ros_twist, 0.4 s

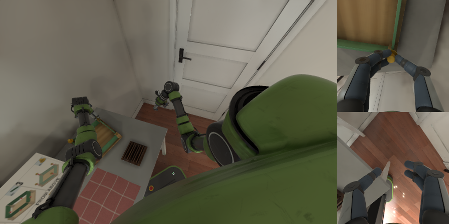R 571 -237 931, 23 0 -97, 9 -100 2, 50, tips 0 -34 146, 12 33 147, -12 33 147. L 763 240 895, -4 -3 -100, 88 47 -4, 8, tips 0 12 145, 12 -11 146, -12 -14 146. Base. Camera 96 -35 1656, 47 -27 -84, -50 -87 0

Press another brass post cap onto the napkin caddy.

right_twist: {linear: {x: -0.002, y: -0.001, z: 0.001}, angular: {x: 0.00, y: 0.00, z: 0.00}}
right_gripper: {position: 0.050}
right_thumb: {thumb_x: 0.000, thumb_y: 0.000, thumb_z: 0.000}
right_index: {index_x: 0.000, index_y: 0.000, index_z: 0.000}
right_middle: {middle_x: 0.000, middle_y: 0.000, middle_z: 0.000}
left_twist: {linear: {x: -0.002, y: 0.000, z: -0.053}, angular: {x: 0.00, y: 0.00, z: 0.00}}
left_gripper: {position: 0.000}
left_thumb: {thumb_x: 0.000, thumb_y: 0.000, thumb_z: 0.000}
left_index: {index_x: 0.000, index_y: 0.000, index_z: 0.000}
left_middle: {middle_x: 0.000, middle_y: 0.000, middle_z: 0.000}
cmd_vel: {linear: {x: 0.000, y: 0.000}, angular: {z: 0.000}}
